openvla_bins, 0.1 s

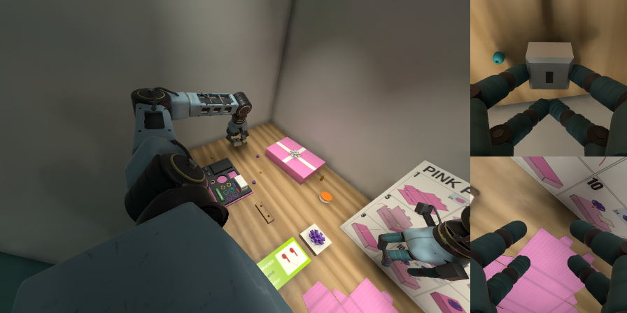R 396 249 381, 0 69 72, 94 24 -23, 36, tips 19 -26 131, 19 26 131, -19 26 131, -19 -26 131. L 4 -98 789, -8 45 89, -96 21 -19, 30, tips 19 24 130, 19 -23 131, -19 -5 131, -19 6 130. Base. Head 60 46. Camera 564, 0 -69 -72

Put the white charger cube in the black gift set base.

128 128 128 128 128 128 82 128 128 128 128 128 128 128 128 128 128 128 128 125 142 111 129 122 122 36 128 128 128 128 128 128 128 128 128 128 128 128 128 128 128 128 128
